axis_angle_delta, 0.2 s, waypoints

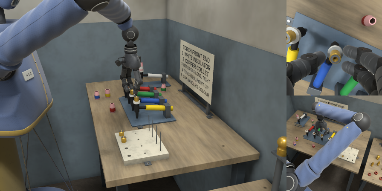R 611 42 139, 0 0 -100, -61 79 0, 28, tips 0 -27 177, 15 24 178, -15 24 178. Base. Camera 731 -1221 611, -5 93 -37, 100 4 -2

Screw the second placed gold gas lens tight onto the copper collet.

position: 0.1 0.1 0.1; rotation: 0.00 0.00 1.00 24.5; gripper: 2.9; thumb: 0.0 0.0 0.0; index: 0.0 0.1 0.0; middle: 0.0 0.1 0.0
base: 0.0 0.0 0.0
